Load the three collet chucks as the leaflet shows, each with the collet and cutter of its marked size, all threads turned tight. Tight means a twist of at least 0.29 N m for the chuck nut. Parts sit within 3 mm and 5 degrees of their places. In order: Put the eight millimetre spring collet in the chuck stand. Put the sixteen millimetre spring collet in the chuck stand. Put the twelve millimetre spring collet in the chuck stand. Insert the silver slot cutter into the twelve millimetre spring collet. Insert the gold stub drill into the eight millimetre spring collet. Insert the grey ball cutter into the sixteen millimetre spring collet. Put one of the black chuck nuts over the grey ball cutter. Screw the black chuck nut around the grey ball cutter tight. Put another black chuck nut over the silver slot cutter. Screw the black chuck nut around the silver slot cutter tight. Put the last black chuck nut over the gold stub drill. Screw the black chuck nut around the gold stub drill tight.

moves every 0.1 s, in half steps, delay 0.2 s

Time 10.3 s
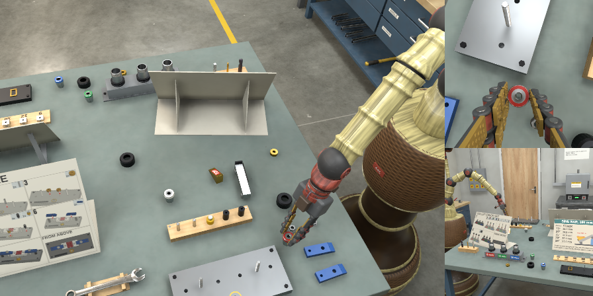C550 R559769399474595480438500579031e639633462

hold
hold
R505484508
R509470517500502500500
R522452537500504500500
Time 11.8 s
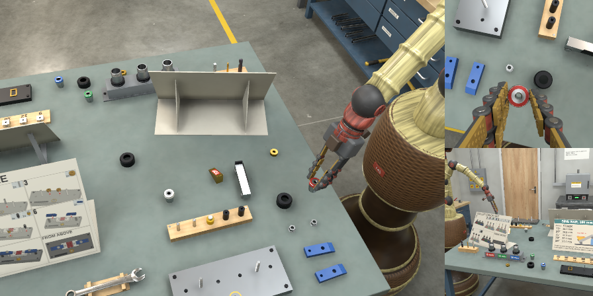C550 R578741431472594482447500585031e668611488

R516476531
R507490516
hold
hold
hold
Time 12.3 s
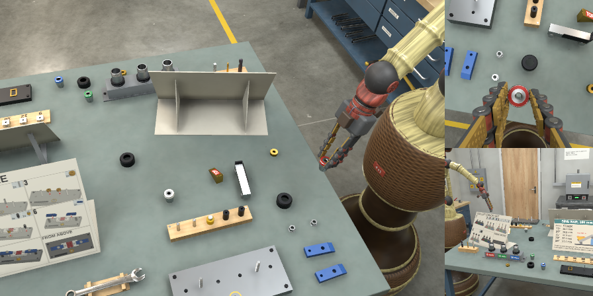C550 R585733441472595484450500587031e679607495

hold
hold
hold
B499494503
B498483510
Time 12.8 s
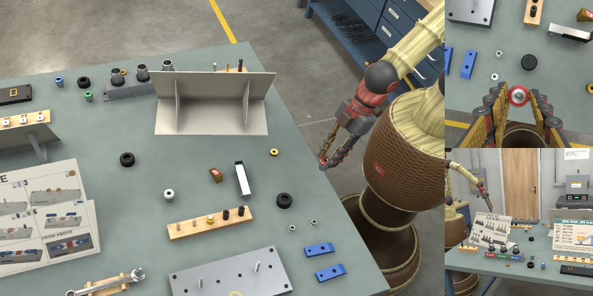C550 R585733442472595484450500587031e679607495

B497469517
B496458523
B495449528
B494442531
B494438533
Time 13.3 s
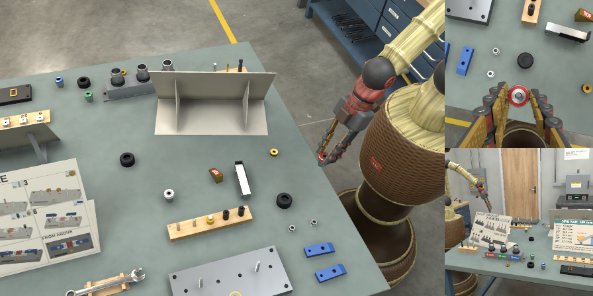C550 R584733447472595483447499585031e676607505

B494438534
R502496500 B495441533
B495446530
B495454525
B496465519
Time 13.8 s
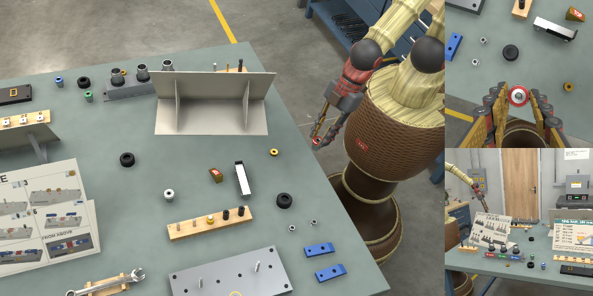C550 R582733463475595480438500578031e666607530

B497477512
B498489505
B498492504
B495485508
B491474515
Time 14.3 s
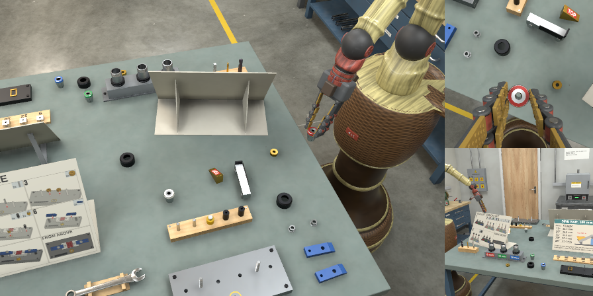C550 R580733471476595478433500574031e660607543

B488463521
B486455526
B484449529
B482445531
B482443532
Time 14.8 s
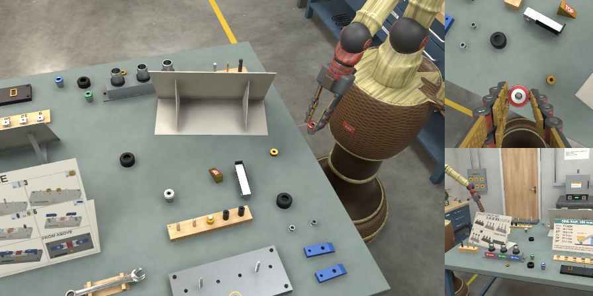C550 R580733480477595477429500571031e657607557

B483445531
B484449529
B485455525
B488462521
B491473515
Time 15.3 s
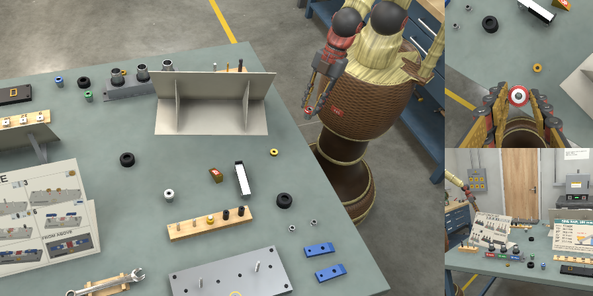C550 R580733496480595475422500562031e648607580

B495484509
B497492504
B495492505
B490484510
B484474517
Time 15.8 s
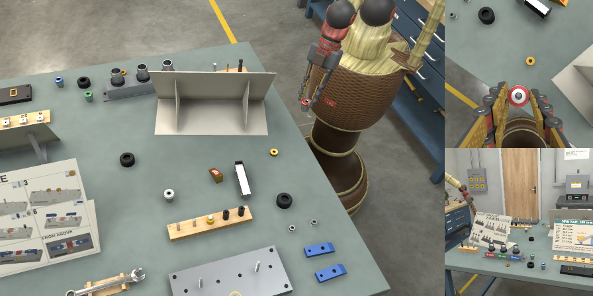C550 R579733504481595474419500559031e642607591

B479466522
B475459526
B472454529
B470451531
B470450531
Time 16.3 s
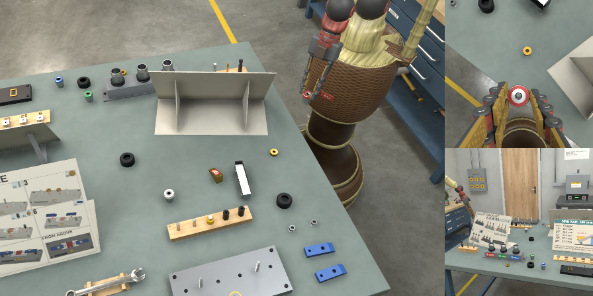C550 R581733515482595473416500554031e640607606

B471451530
B473455528
B477461524
B481469520
B486477514
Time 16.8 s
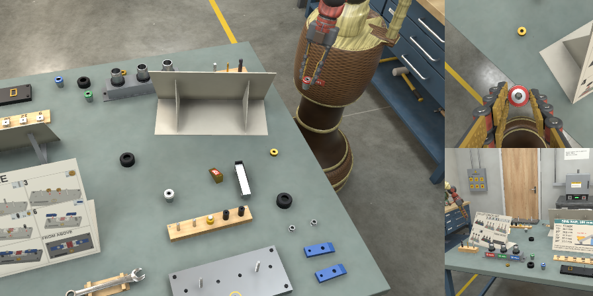C550 R583733534485595471410500545031e631607630

B492487508
B496493504
B493492506
B486485511
B478477518
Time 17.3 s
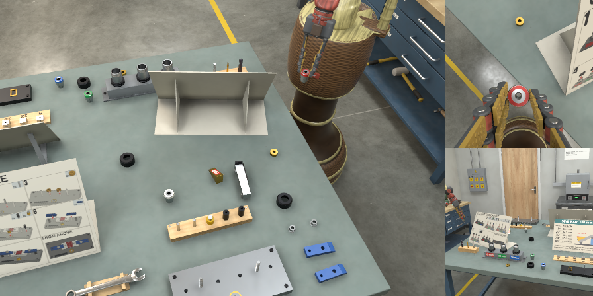C550 R583733542487595471408500540031e627607640

B471469523
B466462528
B462458531
B460456532
B460456532
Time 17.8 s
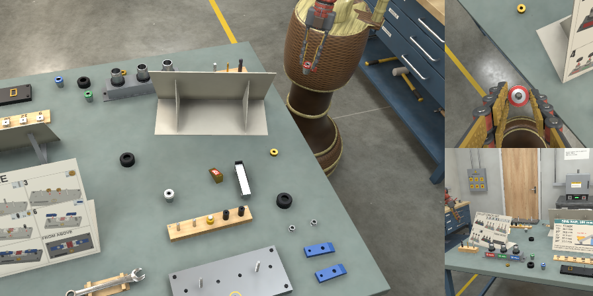C550 R586733558489595470406500533031e622607662

B462458531
B466462528
B471467524
B477475519
B484483513
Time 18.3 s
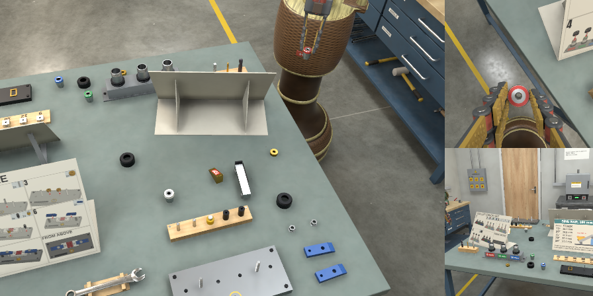C550 R589733577492595469403500524031e615607681

B492492506
B497494503
B497489506
B494479512
B491469517
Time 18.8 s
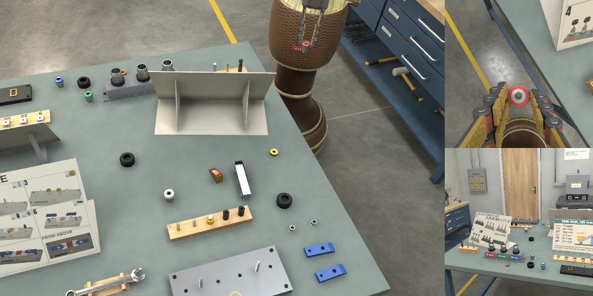C550 R589733585493595468402500520031e610607690

B488461522
B486453526
B485448529
B484443531
B483441533
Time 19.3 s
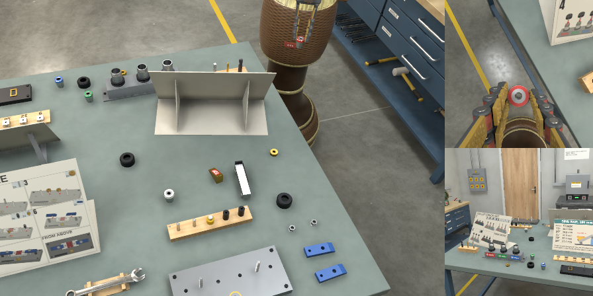C550 R583733593495595468401500514031e598607700

B483439534
B483440534
B483442532
B484447529
B486452526
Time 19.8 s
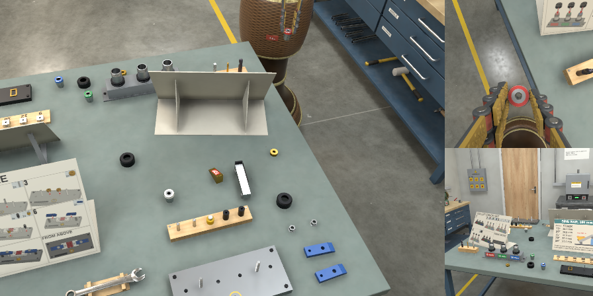C550 R570733607499595468400500501031e569607717

B488459523
B490468518
B493477513
B496487507
B499493504
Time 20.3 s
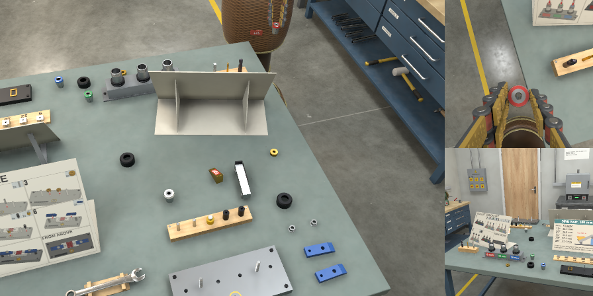C550 R561733615502595468400500494031e555607723

B501492504
B503484509
B505474514
B507465519
B509456523
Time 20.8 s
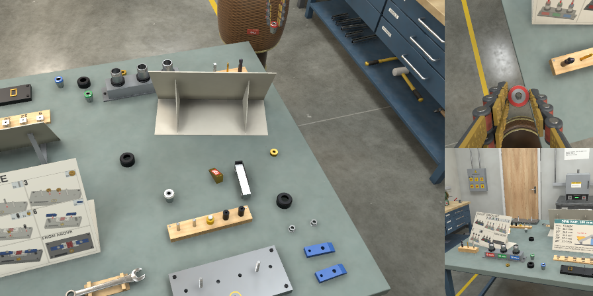C550 R560733616502595468400499491031e549607724

B510449528
B512442531
B513436534
B514431537
B515429539
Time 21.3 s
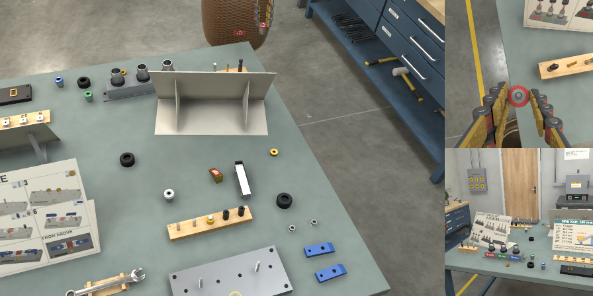C550 R547733614505595468401500483031e528607720

B516427539
B516426539
B515427539
B514430538
B513434535
